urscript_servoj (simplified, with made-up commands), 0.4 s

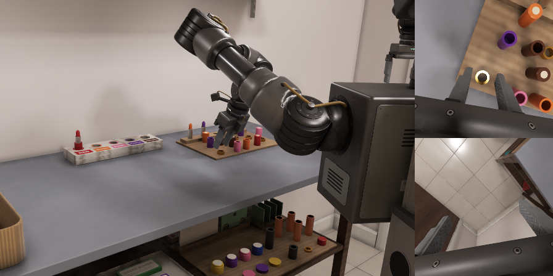R joints 141 16 -141 69 -84 55 122, 572 -311 263, 0 0 -100, 0 100 0, 110. L joints 124 33 -127 117 -73 -4 26, 541 327 45, 32 25 -91, 62 -79 0, 38. Torso joints 549. Base. Camera -761 623 460, 94 -18 -29, -17 -98 5
right: servoj([2.4566, 0.2859, -2.4675, 1.1981, -1.4603, 0.9656, 2.1352])
right: rq_move(0)
left: servoj([2.1596, 0.5778, -2.2195, 2.0439, -1.2742, -0.0756, 0.4504])
left: rq_move(168)
set_torso([0.549])
set_base([0.000, 0.000, 0.0000])

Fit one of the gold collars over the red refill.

left: servoj([2.1140, 0.5758, -2.2271, 2.0422, -1.2593, -0.1220, 0.4592])
set_base([0.000, 0.000, -0.0002])
